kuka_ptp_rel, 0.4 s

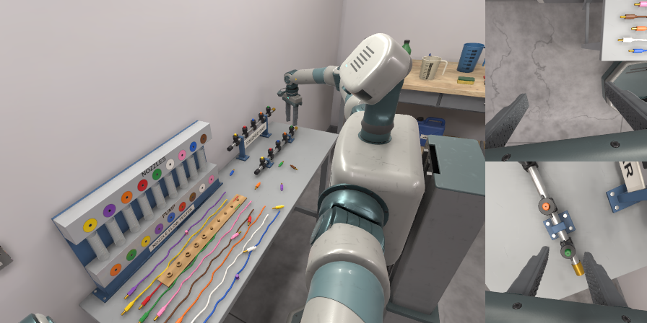R joints 96 79 -113 56 -79 76 106, 471 -822 106, 0 0 -100, 76 -65 0, 57. L joints 18 108 -21 111 105 -81 14, 397 601 261, 0 0 -100, 0 -100 0, 128. Torso joints 773. Base. Camera 76 613 876, 38 -73 -57, -91 -40 -9

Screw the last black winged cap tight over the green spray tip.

R: PTP_REL {A1 7.47, A2 9.53, A3 5.31, A4 20.64, A5 -8.45, A6 10.12, A7 12.23}
R: GRIP(78.7)
L: PTP_REL {A1 -0.13, A2 -0.07, A3 0.17, A4 -0.05, A5 -0.03, A6 -0.08, A7 0.03}
